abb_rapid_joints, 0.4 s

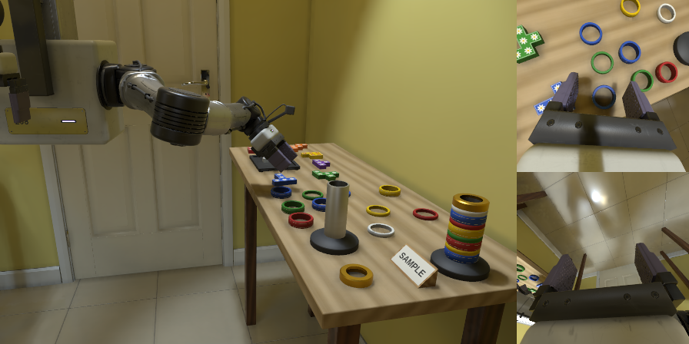R joints 107 5 -85 91 108 -96 88, 441 84 275, 0 0 -100, 0 -100 0, 94. L joints 87 22 106 141 149 87 -97, 114 639 96, 23 68 -69, 95 -32 0, 72. Torso joints 229. Base. Camera 1143 534 394, -95 3 -31, 3 100 1
T_ROB_R: MoveAbsJ [107.5,5.2,-84.7,91.0,107.6,-96.2,87.6], vmax, fine, tool0;
T_ROB_R: g_MoveTo 94.0;
T_ROB_L: MoveAbsJ [87.1,21.8,105.6,140.9,149.2,86.7,-96.7], vmax, fine, tool0;
T_ROB_L: g_MoveTo 72.0;
Set_torso [229.4];
Set_base [0.0,0.0,0.0];

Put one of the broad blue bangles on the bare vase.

T_ROB_R: MoveAbsJ [107.5,5.2,-84.7,91.0,107.6,-96.3,87.6], vmax, fine, tool0;
T_ROB_L: MoveAbsJ [86.1,29.7,114.3,138.4,156.6,102.3,-115.6], vmax, fine, tool0;
Set_base [0.0,0.3,0.0];
